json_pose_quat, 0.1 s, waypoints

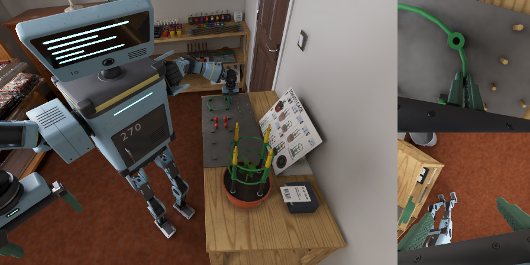R 374 -375 558, 3 0 -100, 0 -100 0, 110. L -4 725 29, 0 -1 -100, 71 70 0, 6. Base. Camera 730 -242 973, -53 45 -72, 71 70 -9
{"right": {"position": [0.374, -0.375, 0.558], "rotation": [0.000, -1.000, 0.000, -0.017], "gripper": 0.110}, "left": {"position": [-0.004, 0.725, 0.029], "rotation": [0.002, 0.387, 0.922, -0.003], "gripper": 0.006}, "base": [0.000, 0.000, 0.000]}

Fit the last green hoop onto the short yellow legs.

{"right": {"position": [0.374, -0.376, 0.558], "rotation": [0.001, -1.000, 0.000, -0.012]}, "left": {"position": [0.003, 0.720, 0.057], "rotation": [-0.002, 0.387, 0.922, -0.001], "gripper": 0.000}, "base": [0.000, 0.000, -0.001]}
